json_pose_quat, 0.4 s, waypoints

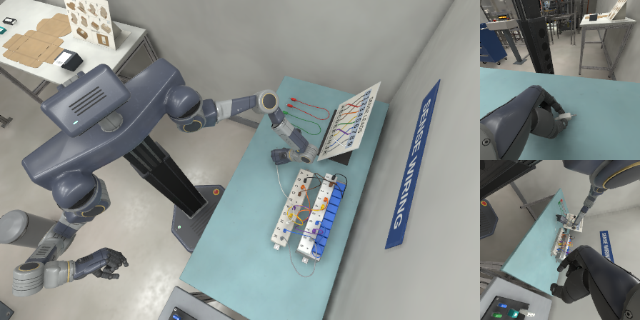R 280 -303 348, 56 10 -82, -18 98 0, 14, tips 15 26 124, 15 68 125, 6 43 74, -10 40 66, -22 39 59. L 254 487 14, -40 31 -86, 61 79 0, 0, tips 15 -37 124, 17 -58 126, 7 -43 68, -9 -40 60, -21 -39 55. Base. Camera 664 17 1222, -39 23 -89, 69 71 -12
{"right": {"position": [0.280, -0.303, 0.348], "rotation": [0.299, -0.085, 0.950, 0.026], "gripper": 0.014, "thumb": [0.015, 0.026, 0.124], "index": [0.015, 0.068, 0.125], "middle": [0.006, 0.043, 0.074], "ring": [-0.010, 0.040, 0.066], "little": [-0.022, 0.039, 0.059]}, "left": {"position": [0.254, 0.487, 0.014], "rotation": [0.246, -0.311, -0.914, -0.086], "gripper": 0.000, "thumb": [0.015, -0.037, 0.124], "index": [0.017, -0.058, 0.126], "middle": [0.007, -0.043, 0.068], "ring": [-0.009, -0.040, 0.060], "little": [-0.021, -0.039, 0.055]}, "base": [0.000, 0.000, 0.000]}

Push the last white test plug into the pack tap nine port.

{"right": {"position": [0.281, -0.302, 0.348], "rotation": [0.299, -0.081, 0.950, 0.027], "middle": [0.006, 0.044, 0.073], "little": [-0.021, 0.039, 0.059]}, "left": {"position": [0.268, 0.485, 0.066], "rotation": [0.201, -0.309, -0.925, -0.095], "thumb": [0.018, -0.049, 0.121], "index": [0.018, -0.044, 0.121], "middle": [0.007, -0.043, 0.063], "ring": [-0.009, -0.041, 0.056], "little": [-0.021, -0.040, 0.052]}, "base": [0.000, 0.000, -0.001]}
